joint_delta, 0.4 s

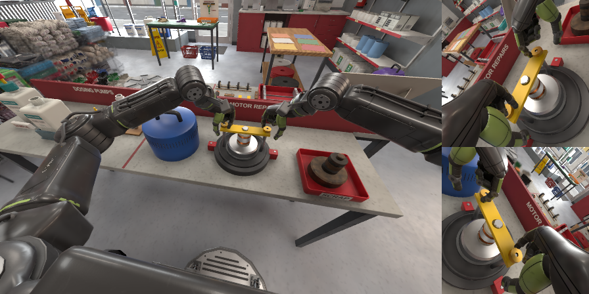R joints 93 40 -85 100 77 -62 28, 532 -86 163, 0 0 -100, 81 59 0, 33, tips 15 17 125, 16 86 126, 6 43 74, -10 41 66, -22 39 59. L joints 78 37 -65 105 67 -77 29, 514 85 163, 0 0 -100, -82 58 0, 26, tips 15 -16 124, 16 -72 125, 6 -44 74, -10 -40 66, -22 -39 60. Torso joints 353. Base. Camera 100 18 521, 66 13 -74, 19 -98 0

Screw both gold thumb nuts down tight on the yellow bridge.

R494506507466514500459492t500500500i499484499m500500500r500500500l500500500 L506476498429484505491502t500500500i499496500m500500500r500500500l500500500 B500500499
